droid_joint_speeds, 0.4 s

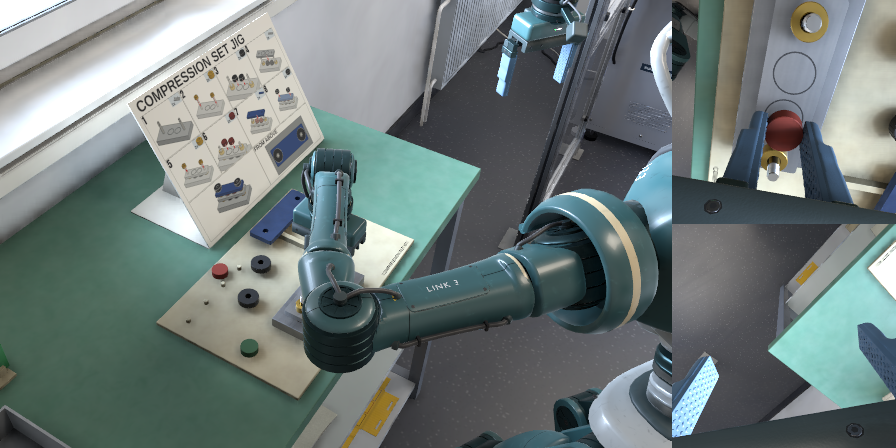R joints 125 9 -95 80 -56 97 -109, 416 17 326, 0 0 -100, 0 100 0, 110. L joints 53 86 -55 114 87 -89 -28, 361 416 82, -1 0 -100, 83 56 0, 27. Torso joints 395. Base. Camera -366 798 933, 65 -35 -67, -43 -90 5

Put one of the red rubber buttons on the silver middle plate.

[0.00, 0.00, 0.00, 0.00, 0.00, 0.00, 0.00, 0.00, -0.06, 0.00, -0.04, 0.01, -0.04, 0.09, 0.01, 0.84, 0.000, 0.000, 0.000, 0.000]
